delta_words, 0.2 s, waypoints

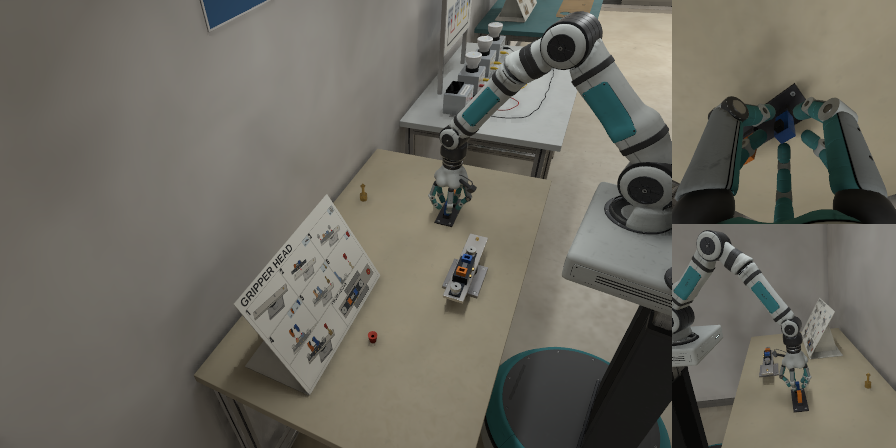R 283 943 1189, -1 100 -1, -88 0 47, 46, tips 0 -31 146, 30 -9 146, 18 25 146, -18 25 147, -29 -10 147. Base. Camera 1004, -6 64 77, 100 9 0

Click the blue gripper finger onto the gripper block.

R down 3 cw 1 close 34t500518500i484506500m489485501r511485501l517506501 B499500500
